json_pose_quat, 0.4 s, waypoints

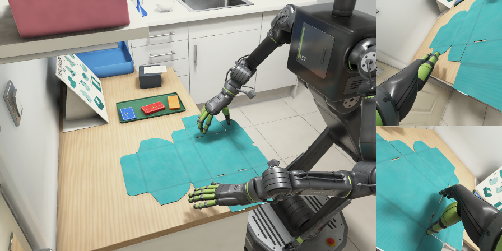R 403 -101 851, 1 -1 -100, 99 14 1, 96, tips 15 -12 123, 21 104 125, 4 107 125, -13 107 122, -28 104 102. L 532 271 824, 16 -6 -99, -74 66 -16, 30, tips 56 -104 74, 27 -144 97, 5 -153 102, -18 -145 97, -40 -122 87. Base. Camera 802 831 1589, -24 -78 -59, -95 31 -3
{"right": {"position": [0.403, -0.101, 0.851], "rotation": [0.009, 0.657, 0.754, -0.002], "gripper": 0.096, "thumb": [0.015, -0.012, 0.123], "index": [0.021, 0.104, 0.125], "middle": [0.004, 0.107, 0.125], "ring": [-0.013, 0.107, 0.122], "little": [-0.028, 0.104, 0.102]}, "left": {"position": [0.532, 0.271, 0.824], "rotation": [0.063, -0.411, 0.908, -0.059], "gripper": 0.030, "thumb": [0.056, -0.104, 0.074], "index": [0.027, -0.144, 0.097], "middle": [0.005, -0.153, 0.102], "ring": [-0.018, -0.145, 0.097], "little": [-0.040, -0.122, 0.087]}, "base": [0.000, 0.000, 0.000]}

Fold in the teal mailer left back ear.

{"right": {"position": [0.373, -0.026, 0.839], "rotation": [0.032, 0.621, 0.783, 0.024], "index": [0.021, 0.106, 0.124], "middle": [0.004, 0.106, 0.125]}, "left": {"position": [0.608, 0.266, 0.793], "rotation": [0.176, -0.307, 0.922, -0.155], "gripper": 0.029, "thumb": [0.055, -0.104, 0.074], "index": [0.026, -0.144, 0.097], "middle": [0.005, -0.153, 0.103], "ring": [-0.017, -0.145, 0.098], "little": [-0.040, -0.124, 0.084]}, "base": [0.000, 0.000, -0.001]}
